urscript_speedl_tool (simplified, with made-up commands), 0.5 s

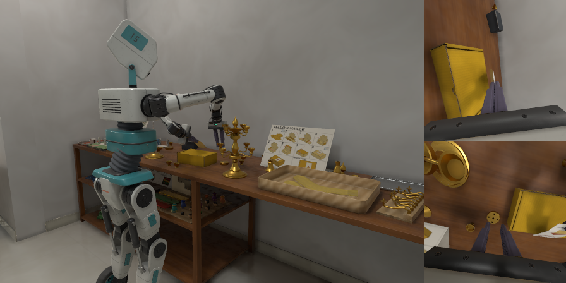R 54 341 1815, 14 97 20, -83 0 56, 30. L -116 323 1870, 47 42 77, 23 -91 35, 0. Base. Camera 483, 0 17 99, 100 0 0

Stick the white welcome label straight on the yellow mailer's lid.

right: speedl(in_tool([0.000, 0.000, 0.000, 0.00, 0.00, 0.00]), a=5)
right: rq_move(194)
left: speedl(in_tool([-0.018, -0.011, -0.020, 0.00, -0.02, 0.01]), a=5)
left: rq_move(253)
set_base([0.000, 0.000, 0.000])
